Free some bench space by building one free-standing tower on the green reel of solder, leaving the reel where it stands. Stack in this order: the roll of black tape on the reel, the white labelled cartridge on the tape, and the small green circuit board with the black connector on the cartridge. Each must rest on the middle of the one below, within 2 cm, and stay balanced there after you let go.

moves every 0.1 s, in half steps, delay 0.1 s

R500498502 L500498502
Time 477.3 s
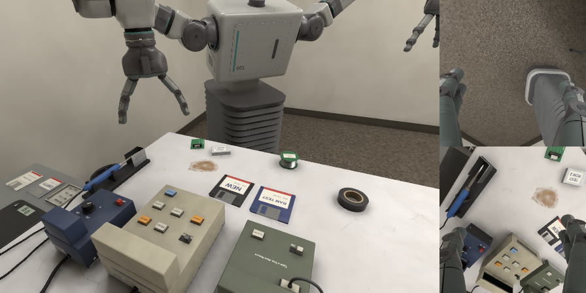C531 R456549372500600500595500532126t500425646i512574647m488574647e403475449 L664527442500600500405500468126t500575645i512426647m488426647e661465537

Re498508492
Re490524490
Re486536488
R498498506498500498500t500503500i500497500m500497500e482540496
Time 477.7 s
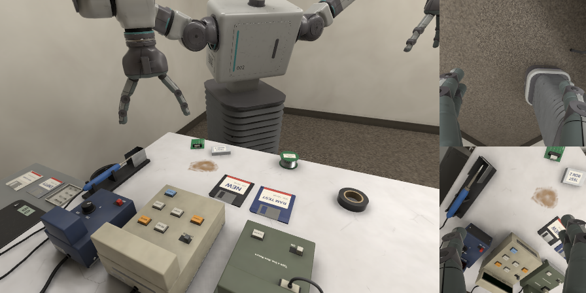C531 R456549372500600500595500532126t500425646i512574647m488574647e401479448 L664527442500600500405500468126t500575645i512426647m488426647e661465537

R500506514490500494500t500509500i500491500m500491500
R507514524480498488500t500512500i500488500m500488500e465542541
R519522530472496481500t500511500i500489500m500489500e469530557
R531526531468494479500t500508499i500490499m500490499
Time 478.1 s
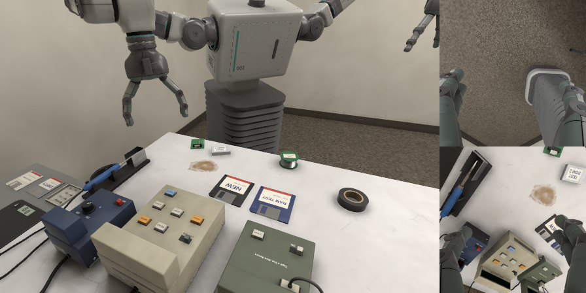C531 R458553375509599488594496534108t500437646i512562647m488562647e395487456 L664527442500600500405500468126t500575645i512426647m488426647e661465537

R535530531468492479500t500506500i500489500m500489500
R547536527468490481500t500505500i500490500m500490500
R576542516470488483500t500506500i500495500m500495500
R598544504472484487500t500507500i500497500m500497500
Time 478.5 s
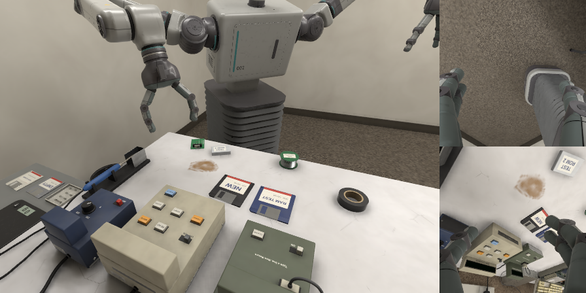C531 R470560379523592467591492541090t500444646i512551647m488551647e393487465 L664527442500600500405500468126t500575645i512426647m488426647e661465537

R602538492480482494500t500503501i500495500m500495500e496584420
R596530484488484500500t500497500i500499500m500499500e498636400
R584524480494488504500t500502500
R568518480496492504500t500509500i500494500m500494500e532676413 L498496504
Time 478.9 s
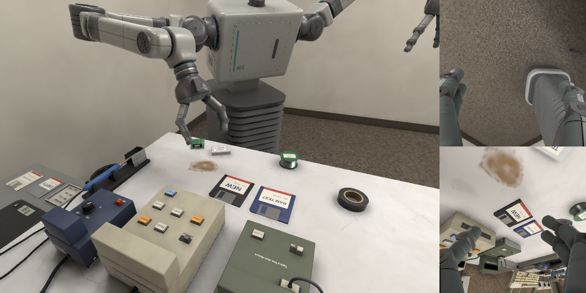C531 R490568376529588461585495552086t500446646i512548647m488548647e393511447 L664527442500600500405500468126t500575645i512426647m488426647e660464537

R564516479498494506500t500502500i500501500m500501500e550648419
R577514476500490508500t500501500i500501500m500501500e570616412
R593514468502486510500e596602400
R607520462506484514500e620594395
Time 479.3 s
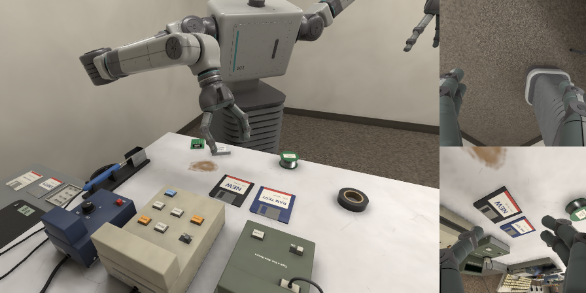C531 R506572370527589463581500558081t500450646i512548647m488548647e406537429 L664527442500600500405500468126t500575645i512426647m488426647e660465537

R615522459508484516500e634570397
R619518453510482516500e642538405
R617520451512480518500
R615516449514480518500
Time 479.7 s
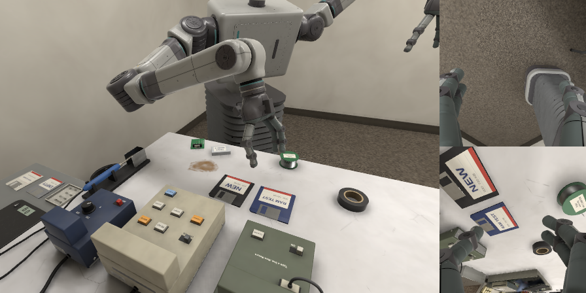C531 R530577360519594473573505568082t500450646i512548647m488548647e434547410 L664527442500600500405500468126t500575645i512426647m488426647e660465537

R615520449516480518500
R611520447516480516500
R609520446518480516500
R601520448518482516500
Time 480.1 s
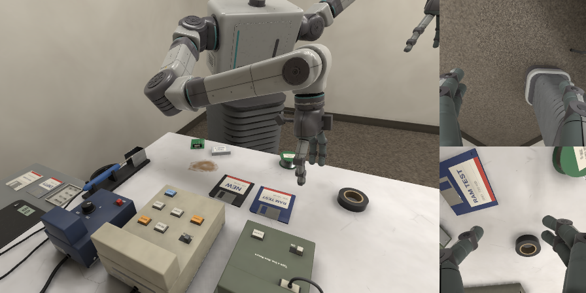C531 R553582349509599488561504579082t500450646i512548647m488548647e467544400 L665527442500600500405500468126t500575645i512426647m488426647e660465537

R589520456516484512500
R575520462512486510500
R553520471508490506500
R534518483504494502500
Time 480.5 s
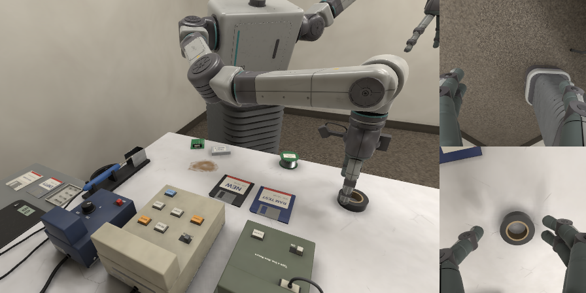C531 R570586341500600499553501585082t500450646i512548647m488548647e495534400 L665527442500600500405500468126t500575645i512426647m488426647e660465537

R516512490502498500500
R504504498
hold
R496498502
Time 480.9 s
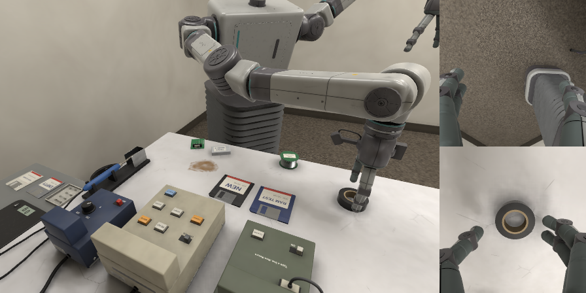C531 R572588340500600500552500586082t500450646i512548647m488548647e500532401 L664527442500600500405500468126t500575645i512426647m488426647e660465537

hold
hold
R496502506
R496508510t500501500i500499500m500499500
R496516510i500500499m500500499
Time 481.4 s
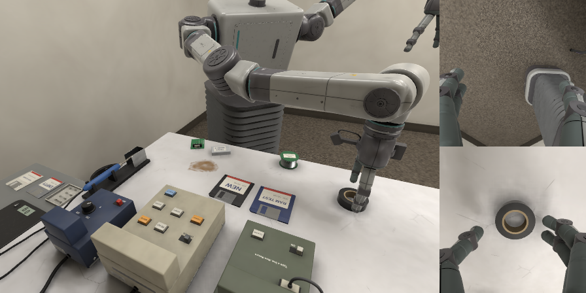C531 R572589340500600500552500586082t500450646i512548647m488548647e499533401 L665527442500600500405500468126t500575645i512426647m488426647e660465537

R496520508t500504500i500497500m500497500
R496518504t500503499
R496512502t500504499i500495500m500495500
R496506502i500495500m500495500
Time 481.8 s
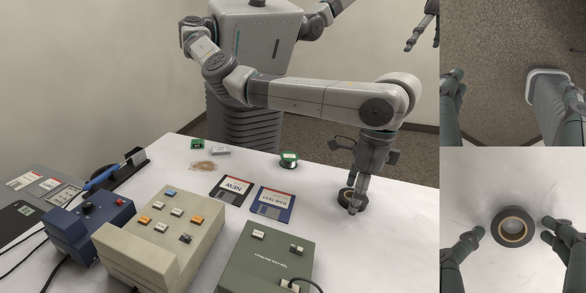C531 R572593341500600500552500585076t500453646i512546647m488546647e499535402 L665527442500600500405500468126t500575645i512426647m488426647e660465537

R496500504t500503500
hold
Rt500502500i500498500m500498500
Rt500501500i500499500m500499500
